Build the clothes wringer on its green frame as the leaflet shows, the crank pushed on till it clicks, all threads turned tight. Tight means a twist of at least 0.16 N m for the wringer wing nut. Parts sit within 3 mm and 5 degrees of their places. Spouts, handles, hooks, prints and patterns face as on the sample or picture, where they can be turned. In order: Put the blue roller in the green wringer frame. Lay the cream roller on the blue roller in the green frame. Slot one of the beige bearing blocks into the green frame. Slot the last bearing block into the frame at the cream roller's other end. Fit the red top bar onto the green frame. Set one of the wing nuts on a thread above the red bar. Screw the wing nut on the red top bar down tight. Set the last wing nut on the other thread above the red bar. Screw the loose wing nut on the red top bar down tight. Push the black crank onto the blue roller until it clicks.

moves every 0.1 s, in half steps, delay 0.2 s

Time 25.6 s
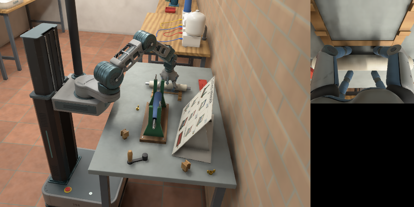C533 R531724649505593536439475575087t500447657i554500657m500553657r447500657e489622582

Rt500505500i496500500m500496500r504500500
Rt500505500i496500500m500496500r504500500
Rt500505500i496500500m500496500r504500500
Rt500505500i496500500m500496500r504500500
Rt500500501i496500500m500496500r504500500
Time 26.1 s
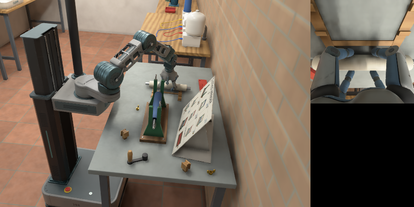C533 R531724649505593535439475575072t500456657i547500657m500546657r453500657e489622582

Rt500499500i496500500m500496500r504500500
Ri496500500m500501500r499500500
Rt500507498i493500499m500493499r507500499
Rt500520494i475500492m500474492r526500492
Rt500530489i459500481m500458481r542500481
Rt500531486i455500476m500454476r546500476
R500490500
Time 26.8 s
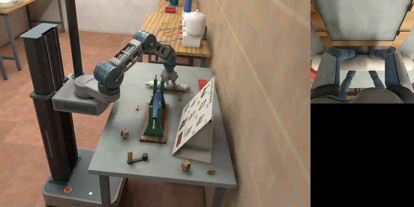C533 R531724649505593535439475575061t500460657i540500657m500541657r459500657e489622582

R500474500
R499452498500502500500
R497438488500506500500e479470477
R493426475500512500500
R491416459498522501500
R486414450498528501500
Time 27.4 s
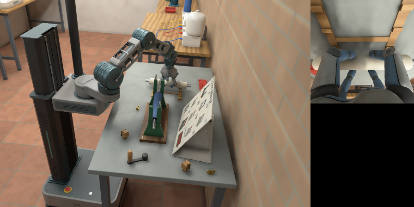C533 R531717648506594535441475577058t500462656i538500656m500539657r461500657e487618579

R482412443499532502500
R483410436499536502500
R482412434498536501500
R483414436500536500500
R483414436500536500500
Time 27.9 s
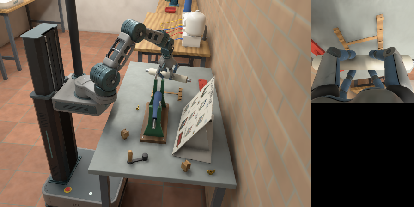C533 R528694634514594531464476590058t500462656i538500656m500539657r461500657e474603566

R482416434500536500500
R482420432502536499500
R481424430502536499500
R483430428502536499500
R482440426502536501500
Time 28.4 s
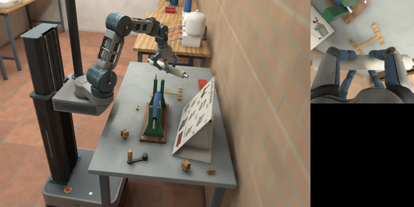C533 R523672616524594525496475597058t500462656i538500656m500539657r461500657e458592551

R479448423501536502500
R478458419500536500500
R479468415500536500500
R479478413500536500500
R478488411498536501500
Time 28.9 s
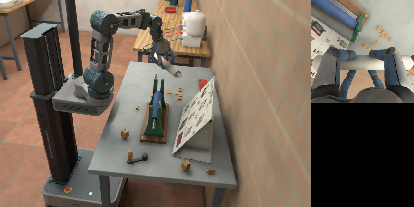C533 R519659598530594518525474593058t500462656i538500656m500539657r461500657e444587538

R478496411498534501500
R479502415498532501500
R481504422498528501500e460500484
R482502434498524499500
R482502443498522499500
